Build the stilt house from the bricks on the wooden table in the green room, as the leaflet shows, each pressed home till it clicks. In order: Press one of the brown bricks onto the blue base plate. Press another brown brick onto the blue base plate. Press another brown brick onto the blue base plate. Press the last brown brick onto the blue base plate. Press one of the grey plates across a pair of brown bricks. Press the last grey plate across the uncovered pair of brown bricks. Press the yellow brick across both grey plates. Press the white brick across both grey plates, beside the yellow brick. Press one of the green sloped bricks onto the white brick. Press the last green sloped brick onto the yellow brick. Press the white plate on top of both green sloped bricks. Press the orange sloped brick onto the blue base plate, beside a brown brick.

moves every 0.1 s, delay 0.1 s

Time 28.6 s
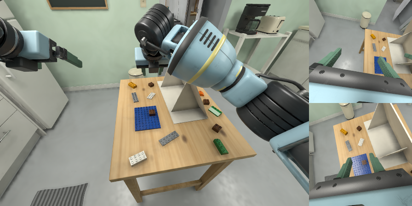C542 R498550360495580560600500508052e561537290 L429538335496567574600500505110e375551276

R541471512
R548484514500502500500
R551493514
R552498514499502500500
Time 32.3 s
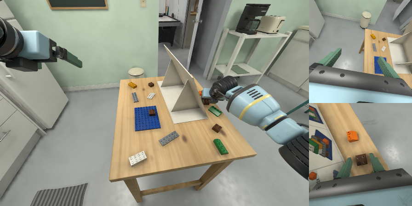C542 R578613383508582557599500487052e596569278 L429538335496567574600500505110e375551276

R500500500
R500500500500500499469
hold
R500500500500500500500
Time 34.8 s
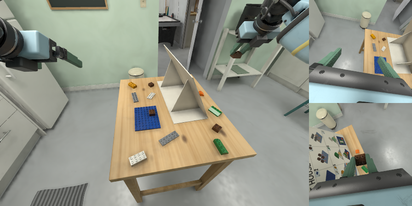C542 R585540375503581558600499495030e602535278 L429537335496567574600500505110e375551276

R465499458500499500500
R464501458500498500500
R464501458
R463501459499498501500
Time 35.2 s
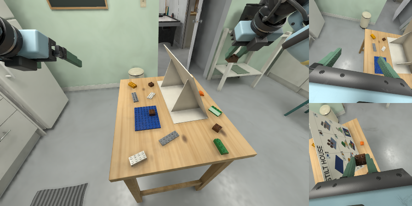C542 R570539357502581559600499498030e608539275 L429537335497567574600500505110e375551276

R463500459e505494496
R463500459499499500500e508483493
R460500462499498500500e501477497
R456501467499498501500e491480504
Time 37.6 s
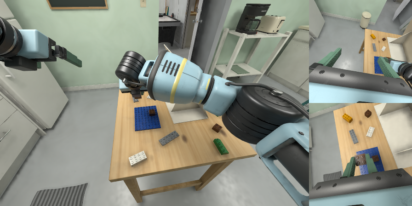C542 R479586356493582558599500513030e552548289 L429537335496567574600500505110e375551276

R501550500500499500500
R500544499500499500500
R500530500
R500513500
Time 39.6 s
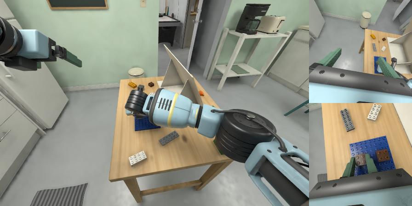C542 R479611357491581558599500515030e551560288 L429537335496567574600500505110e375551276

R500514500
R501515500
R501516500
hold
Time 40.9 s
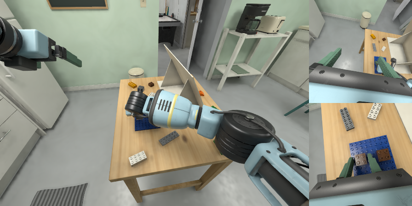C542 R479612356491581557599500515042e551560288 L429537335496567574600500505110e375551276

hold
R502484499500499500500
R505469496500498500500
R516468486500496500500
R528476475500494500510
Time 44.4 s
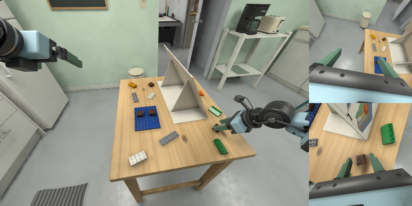C542 R574611334463582544577500564052e634553245 L429538335496567574600500505110e375551276

hold
R500500500
R500500499500500500469
hold
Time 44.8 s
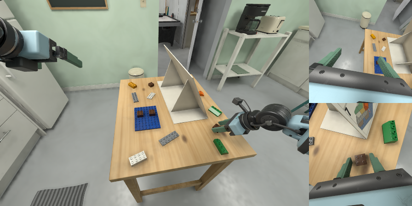C542 R574614334463582544577500564049e634554245 L429538335496567574600500505110e375551276

R500500500
hold
hold
hold
R498485500500502500500
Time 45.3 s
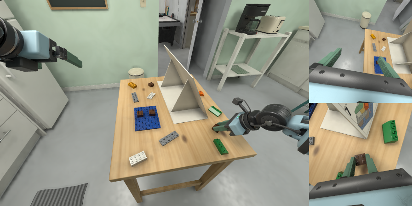C542 R574614334463582544577500564030e634554245 L429538335496567574600500505110e375551276

R495471498500504500500
R482469491500505499500
R469477483499507499500
R461485479500508500500
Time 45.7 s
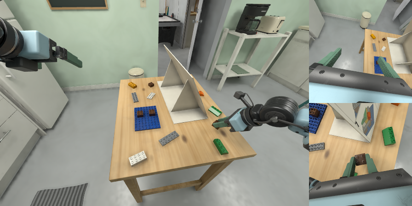C542 R567602330467582547582500558030e634550246 L429538335496567574600500505110e375551276

R457492477500508500500e493499513
R456497478500508500500e488500520
R455499480500508500500
R454501485500508500500
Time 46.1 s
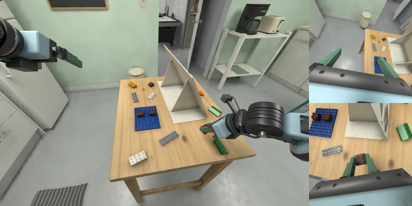C542 R548600320473582550588499548030e629551254 L429538335496567574600500505110e375551276

R452500491500508501500
R451500501500508501500e461506540
R452500510500508500500e455503541
R455500518500508500500e453503537
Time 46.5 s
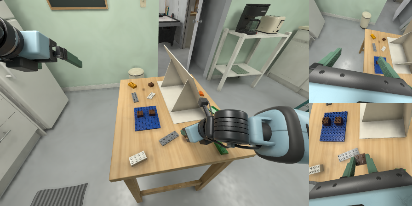C542 R527600320479582553593500537030e613554271 L429538335496567574600500505110e375551276

R458501525500508500500
R461500530500508500500
R463502531500507500500
R463505532500507500500
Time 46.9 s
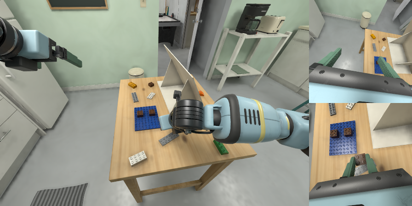C542 R511600331485582555596500527030e597555281 L429537335496567574600500505110e375551276

R466509530501508500500
R475517522501506500500e465507508
R486523513501504500500e478509503
R495517506
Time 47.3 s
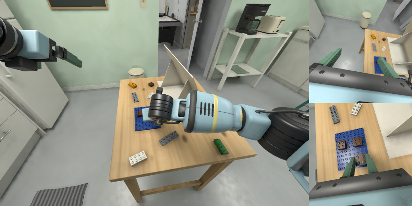C542 R498607342491582557599500516030e576558287 L429537335496567574600500505110e375551276

hold
hold
hold
hold
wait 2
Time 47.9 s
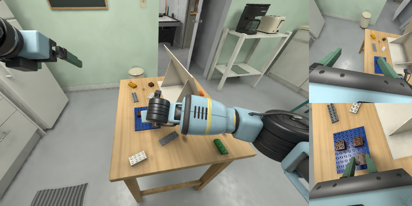C542 R497609343491582557599500516030e576559287 L429537335496567574600500505110e375551276

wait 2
R500503500500501500500
R501506500
R500506499499501500500
R500504500
R500503500
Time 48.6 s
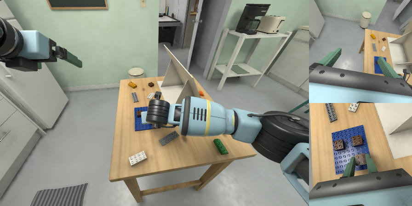C542 R497611343492582556599500515030e575561287 L429537335496567574600500505110e375551276

R500504500
R500508499
R500512499500500500500
R500516499
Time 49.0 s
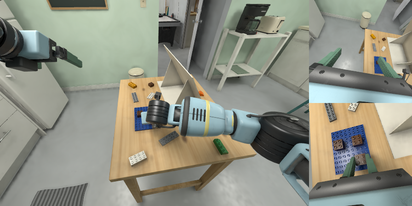C542 R497611343491582557599500515030e575561287 L429537336496567574600500505110e375551276

R500519499
hold
R501516500
hold
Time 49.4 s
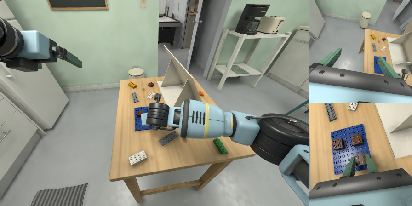C542 R497612343491581558599500515030e575562287 L429537336496567574600500505110e375551277

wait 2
R500509500
R500503500497500499512
R500502500
hold
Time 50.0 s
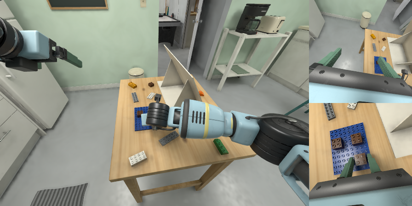C542 R497613343492582557599500515042e575562286 L429537335496567574600500505110e375551276

hold
R500499500
hold
hold
hold
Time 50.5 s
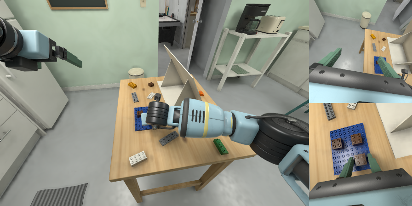C542 R497613343492582556599500515042e575562286 L429537335496567574600500505110e375551276

R501484499501500500500
R503467497501501500500
R511459491502503501500
R519459482502504501500e521478499
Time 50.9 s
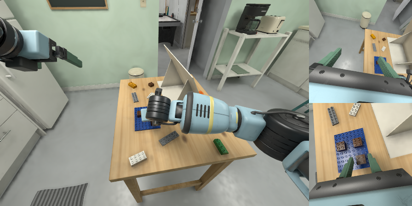C542 R500601341493581558599500513042e578557287 L429537335497567574600500505110e375551276

R525462476502505500500e527479496
R529466472503505500500e527481494
R531470470503505500500
R533472469502505500500
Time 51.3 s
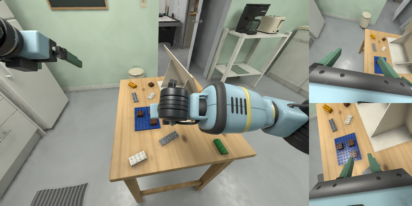C542 R512586329496578562600500506042e590548284 L429537335497567574600500505110e375551276

R533473468502504500500
R534473468502504499500
R536473471502505499500
R538472475503505500500
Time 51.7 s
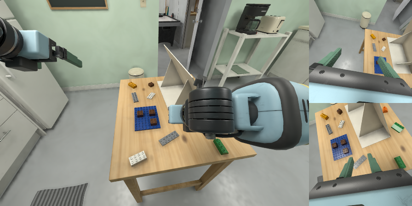C542 R527574315501576565600500499042e603543278 L429537335497567574600500505110e375551276

R540471482503505500500e532484478
R543471488502505500500e534482473
R545471495502505499500
R545472501502505499500
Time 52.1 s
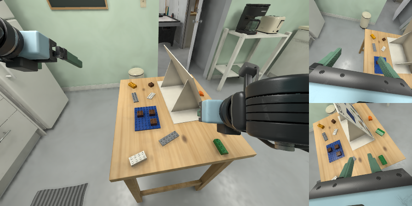C542 R545561309505573568600500492042e618537267 L429538336497567574600500505110e375551276

R545472506502505500500
R546473511502505500500
R546474513503504499500
R545474513503504499500
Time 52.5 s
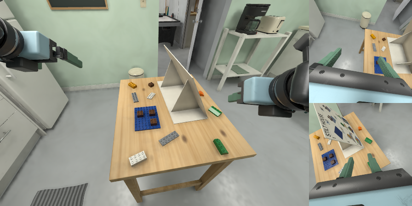C542 R563551313510571570599500486042e627535256 L429538336497567574600500505110e375551276

R545473513503505500500e516494472
R545474513503505500500
R540477511502504499500
R532482509502503499500
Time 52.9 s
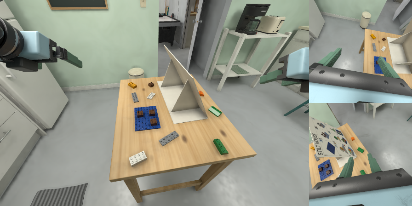C542 R582539318515568572598500479042e635533244 L429538336497567574600500505110e375551276

R519489505
hold
hold
hold
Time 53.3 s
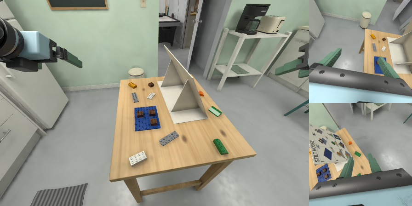C542 R589535320517567573597500477042e637533240 L429538336496567574600500505110e375551276

hold
B500500499
B501501492
B504503480
R500500501 B506505465
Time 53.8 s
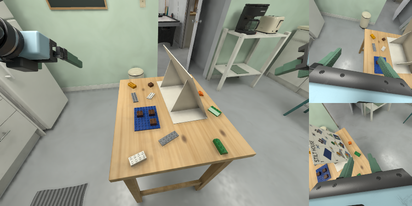C542 R589535320517566573597500477042e636533240 L429538336496567574600500505110e375551276

B508507452
B510509442
B512510435
B513511430
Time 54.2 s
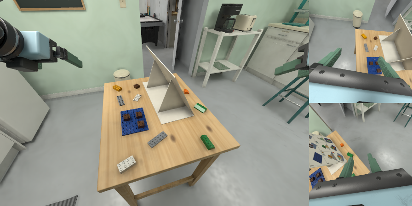C542 R589535320517566573597500477042e636533240 L429538336496567574600500505110e375551276

B513511428
B513510429
B512509434
B510508442
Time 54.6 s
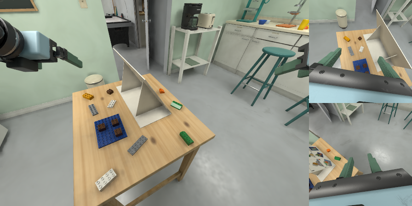C542 R589535320517566573597500477042e637533238 L429538336496567574600500505110e377551280

B508507453
B506506466
B503503480
hold
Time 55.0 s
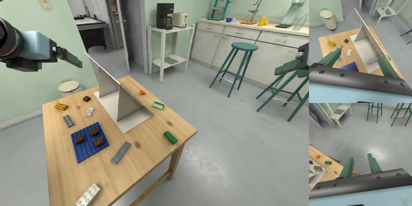C542 R589535320517566573597500477042e636533240 L429538336496567574600500505110e375551276

hold
hold
hold
hold
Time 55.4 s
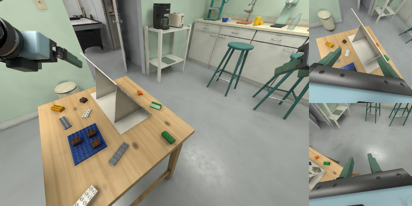C542 R589535320517566573597500477042e636533240 L429538336496567574600500505110e375551276

hold
L493510509499502500460e489498488
L485521519498504500460e483501480
L479528525497505500460e485507480
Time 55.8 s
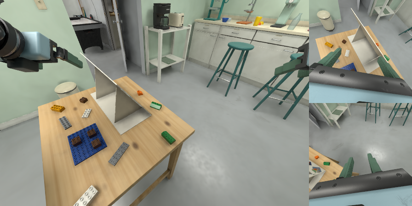C542 R589536320517566573597500477042e636533240 L427541338498568573600500503103e371552272

L478532529497506499460e488510482
L477533530497506499470
L477533530497506500500
L476532530497506500500
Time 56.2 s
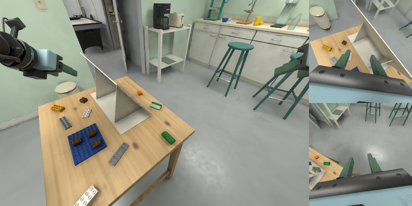C542 R589536320517567573597500477042e636533240 L417555351504572570600500494052e367556266

L476533530497507500500
L477533530497507501500
L477533530497506501500
L477533530497506500500
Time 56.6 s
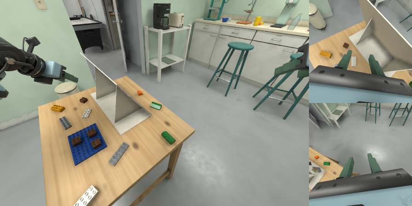C542 R589536320517566573597500477042e637533240 L407570364511575565599500484052e369560266

L477533530497506500500
L477533529497506501500
L478534529497506501500
L479537527497507501500
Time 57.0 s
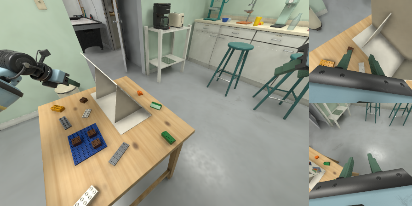C542 R589536320517567573597500477042e636533240 L396585377516579560597500475052e375563272

L482539524497506501500
L488537517498505501500
L494532509498504501500
L498520503
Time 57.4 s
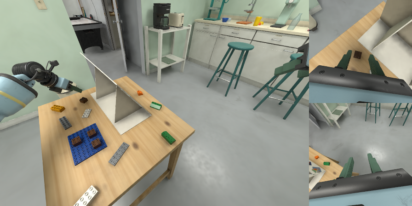C542 R589536320517567573597500477042e636533240 L390601386520581554594500466052e383566279

hold
hold
hold
hold
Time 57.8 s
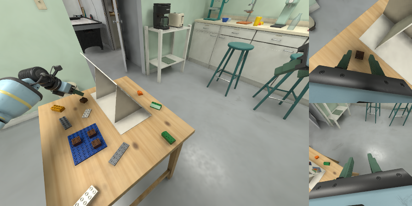C542 R589536320517567573597500477042e636533240 L389604386520582554594500465052e383566280

hold
hold
L503511505500501500500
L505522508501502500500
L505523506
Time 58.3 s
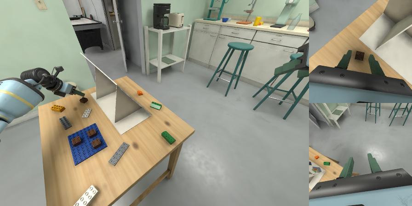C542 R589536320517566573597500477042e636533240 L390608388521582554593500464052e384567281

L501517502
L500509500
hold
hold
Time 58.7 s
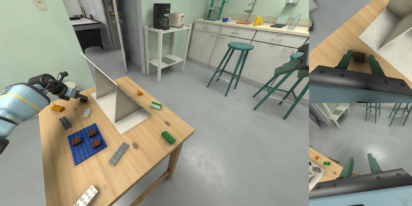C542 R589536320517567573597500477042e636533240 L391614388521582554593500464052e387569282

L499500500499500500469
hold
hold
L501500500
hold
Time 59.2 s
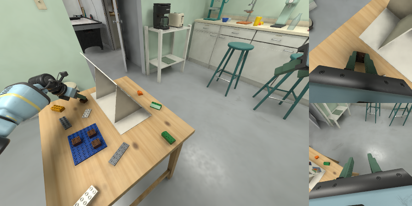C542 R589536320517567573597500477042e636533240 L391614388521582553593500464021e388569282

hold
hold
L500500500501500500531
hold
L500500500500500500500
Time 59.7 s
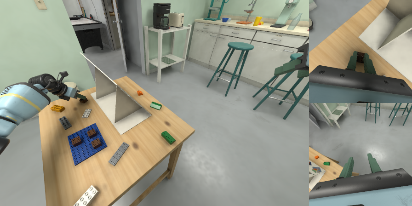C542 R589536320517567573597500477042e636533240 L391614388521582554593500464023e387569282

hold
hold
hold
L500496500
L500489500
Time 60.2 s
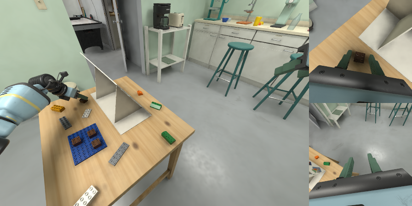C542 R589536320517567573597500477042e636533240 L391614388521582554593500464052e387569282

L500482500
L500477500
L500479500
L500488500
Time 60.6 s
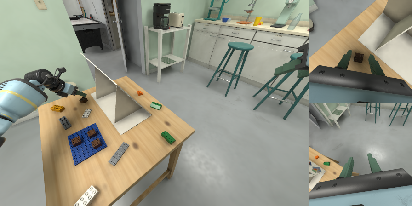C542 R589536320517567573597500477042e636533240 L391607388521582554593500464052e386566282

L500495500
hold
hold
hold
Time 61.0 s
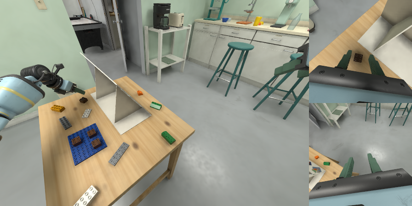C542 R589536320517567573597500477042e636533240 L391603388521582554593500464052e385565282

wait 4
L500503500500503500500
L499505500500505500500
hold
L500501499500501500500
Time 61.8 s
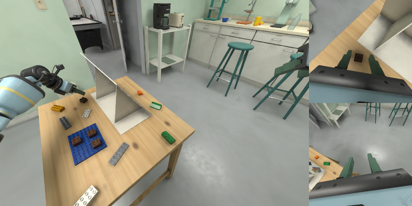C542 R589536320517567573597500477042e636533240 L391605388523582553592500460052e386565283

hold
hold
hold
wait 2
L499514500500499500500
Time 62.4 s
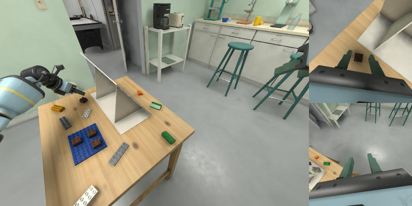C542 R589536320517567573597500477042e636533240 L391605388523582553591500459052e386565282

L499527500499497500500
L499528500
L499519501
L500510500
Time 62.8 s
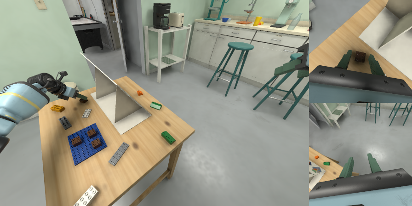C542 R589536320517567573597500477042e636533240 L390615388522582552592500462052e388569283

hold
hold
L500499500500500500469
hold
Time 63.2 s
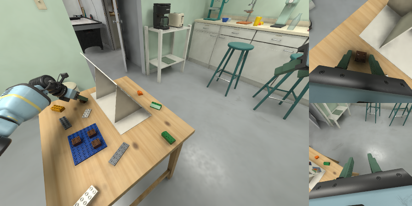C542 R589536320517567573597500477042e636533240 L390616388522582553592500462052e388569283

hold
hold
hold
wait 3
L502485499500501500500
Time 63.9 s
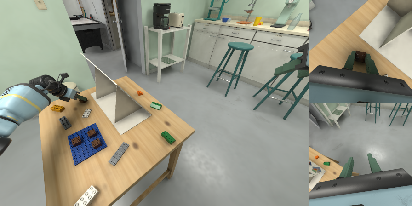C542 R589536320517567573597500477042e636533240 L390616388522582553592500462030e388569283

L505471495500502500500
L513469484500505500500
L523476472500507500500
L530485465500508500500
